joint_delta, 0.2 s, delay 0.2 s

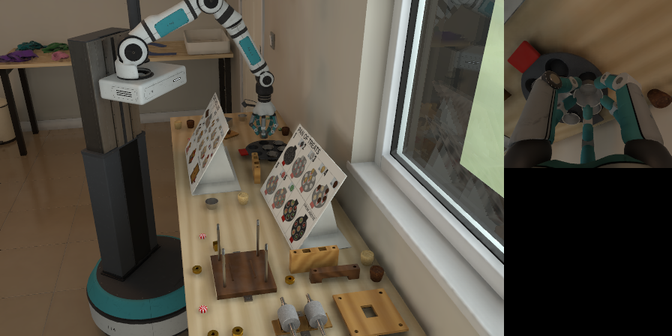R joints -40 54 96 0 29 2, 472 353 927, 0 0 -100, 78 62 0, 43, tips 0 -30 146, 28 -9 147, 18 24 147, -17 23 146, -27 -9 146. Torso joints 872. Base. Camera 1280 -1492 1773, -38 80 -46, 91 42 0

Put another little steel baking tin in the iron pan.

R500546476500476500485t500503499i497502498m497496498r503497498l504501498 B500500500
